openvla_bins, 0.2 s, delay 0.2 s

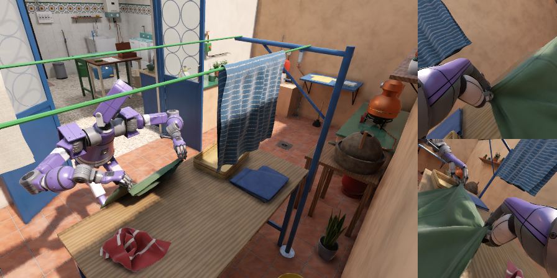R -411 238 1228, 43 71 56, 86 -51 -3, 0, tips 15 49 120, 21 59 126, 2 55 125, -12 51 122. L -170 118 1445, 19 98 -3, -35 10 93, 0, tips 18 -45 122, 21 -59 126, 5 -53 124, -13 -50 121. Base. Camera 995, 4 -87 -50

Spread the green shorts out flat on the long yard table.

144 140 119 126 127 134 0 128 128 128 128 128 128 128 128 128 128 128 128 144 142 119 134 125 129 0 128 128 128 128 128 128 128 128 128 128 128 128 128 128 128
